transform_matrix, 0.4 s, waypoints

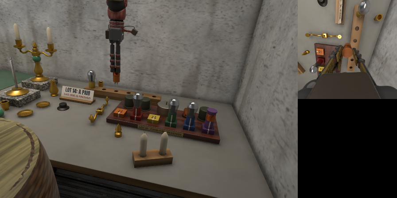R 762 -33 184, 1 0 -100, 99 15 1, 35. Camera -91 -339 423, 90 15 -40, 19 -98 8
matrix: -0.154 0.988 0.006 0.762 0.988 0.154 -0.003 -0.033 -0.004 0.005 -1.000 0.184; gripper: 0.035

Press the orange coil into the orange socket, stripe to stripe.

matrix: 0.442 0.897 0.000 0.708 0.897 -0.442 -0.003 -0.072 -0.003 0.001 -1.000 0.191; gripper: 0.026
